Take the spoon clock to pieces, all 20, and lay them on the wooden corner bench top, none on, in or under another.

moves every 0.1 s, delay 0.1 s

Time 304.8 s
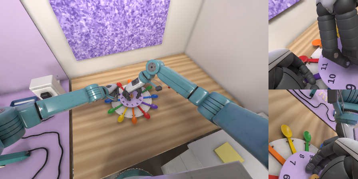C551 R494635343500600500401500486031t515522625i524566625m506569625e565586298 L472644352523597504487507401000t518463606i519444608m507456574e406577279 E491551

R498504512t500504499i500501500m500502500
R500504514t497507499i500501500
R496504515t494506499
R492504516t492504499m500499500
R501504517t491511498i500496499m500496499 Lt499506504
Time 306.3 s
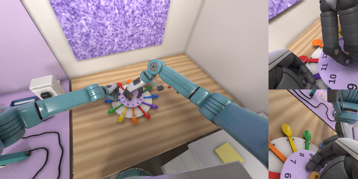C551 R497634344499600501401499486032t515524625i524569626m506574626e567587297 L473644352524597504487507401000t518463606i518443608m507456574e407577279 E491551

R485505508
R498505512t500504499m500499500
R500504514t497506499
R497504515t494506499
R493504516t490507499i499500500m500501500
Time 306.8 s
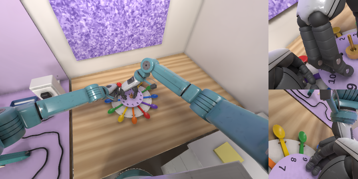C551 R491635346500600499401500486032t522521625i524569626m507568625e559585300 L473644352523597504487508401000t518462606i518443608m507456574e406577279 E491551

R500504516t488508498 Li498492505
R518505516t487512497i499500499
R525504509t493511497
R517504498t500501500
R504504489t504497502
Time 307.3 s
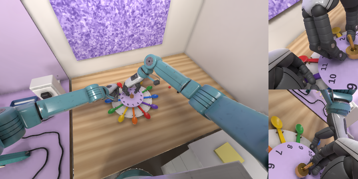C551 R496635352500600500401500486026t510529623i523571625m507569625e560582301 L473644351524597504487507401000t518462606i518443608m507456574e407577279 E491551

R503504483t505495502i500495500
R505504478i501494500m501499500
R508504476i501493499
R497504480i501492499 Lt499504504
R477504487 Li497489506
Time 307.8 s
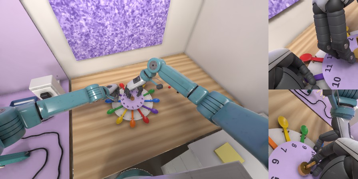C551 R498635346499600502401499488031t515525624i523573626m504568626e566586297 L474644351524597503486507401000t519465607i519445607m507456574e407577279 E491551

R470504493i501491499m503502500 Lt498503503i497488506
R484503503i501498500 Lt497502503
R496504511t501507499i500502500 Li497488506
R498504513t501509499i500504501m500501500
R496504513t499509499 Lt497503502
